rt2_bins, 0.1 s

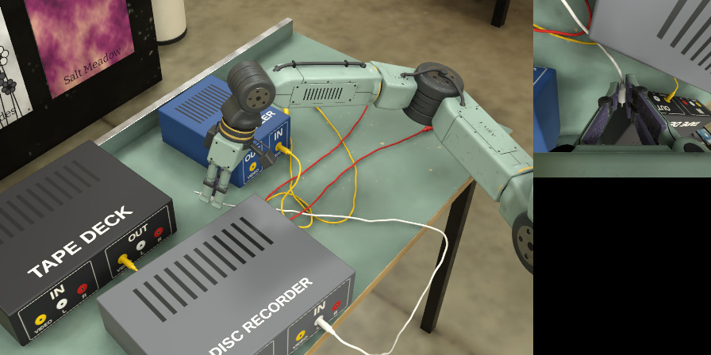R 823 65 95, 22 24 -94, -10 97 23, 11. Base. Camera 322 845 1038, 32 -64 -70, -90 -44 -1

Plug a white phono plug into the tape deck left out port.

0 130 134 127 135 136 118 255 128 128 128
